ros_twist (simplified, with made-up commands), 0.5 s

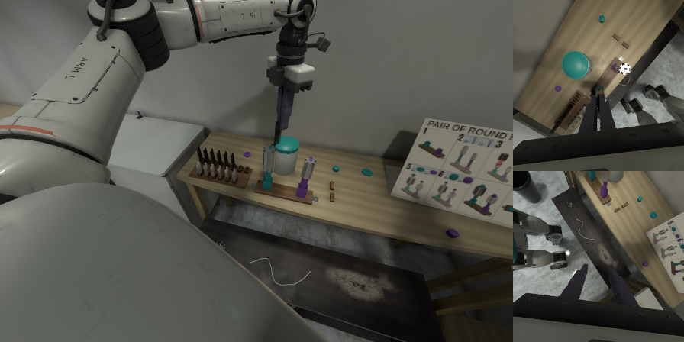R 443 -263 328, 9 28 -96, 95 -32 0, 51. L 557 279 292, 0 0 -100, -39 -92 0, 6. Base. Head 38 46. Camera 134 49 576, 55 43 -72, 61 -79 0

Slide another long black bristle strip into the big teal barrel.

right_twist: {linear: {x: 0.000, y: 0.000, z: 0.000}, angular: {x: 0.00, y: 0.00, z: 0.00}}
right_gripper: {position: 0.051}
left_twist: {linear: {x: 0.000, y: 0.001, z: -0.021}, angular: {x: 0.00, y: 0.00, z: 0.00}}
left_gripper: {position: 0.000}
cmd_vel: {linear: {x: 0.000, y: 0.000}, angular: {z: 0.000}}
head: {pan: 0.00, tilt: 0.00}
